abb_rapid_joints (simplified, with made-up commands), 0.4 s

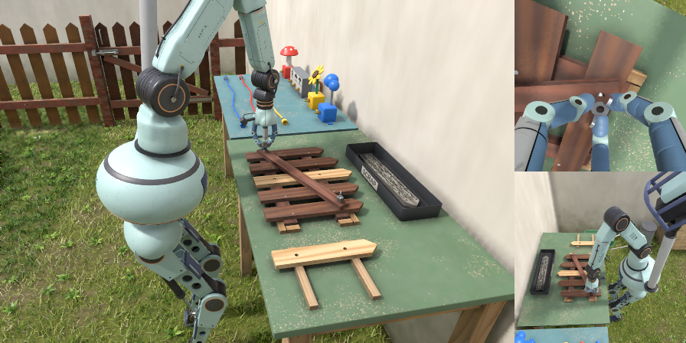R joints -27 26 131 -11 16 -44, 307 167 75, 0 1 -100, 16 99 1, 14, tips 0 -15 147, 13 8 146, -12 7 146. Torso joints 287. Base. Camera 64 -1003 673, 16 84 -51, 98 -18 0
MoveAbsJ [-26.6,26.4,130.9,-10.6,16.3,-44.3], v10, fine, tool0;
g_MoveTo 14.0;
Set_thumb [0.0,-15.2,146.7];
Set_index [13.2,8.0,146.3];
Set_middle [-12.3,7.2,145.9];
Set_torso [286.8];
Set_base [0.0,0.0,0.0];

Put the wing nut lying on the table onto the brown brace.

MoveAbsJ [-26.6,27.9,130.8,-11.5,15.0,-42.0], v30, fine, tool0;
g_MoveTo 0.1;
Set_thumb [0.0,-5.4,142.2];
Set_index [6.0,0.1,142.0];
Set_middle [-6.7,2.0,142.5];
Set_base [-0.2,-0.1,0.0];
